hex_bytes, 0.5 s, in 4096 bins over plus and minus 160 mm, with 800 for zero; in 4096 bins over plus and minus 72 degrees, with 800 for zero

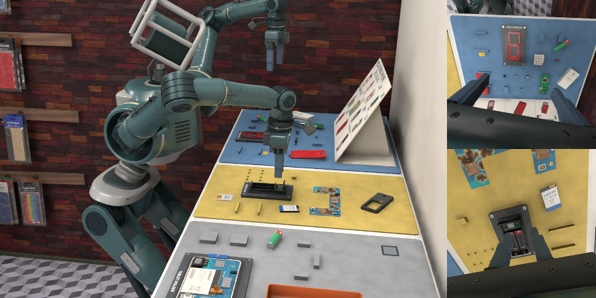R 156 635 1492, 0 100 0, -19 0 -98, 33. L 181 447 2008, 0 100 0, 36 0 93, 110. Base. Camera 716, 0 36 93, 100 0 0

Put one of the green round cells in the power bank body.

870E297BD8088048A9323800800800800800800000800800800
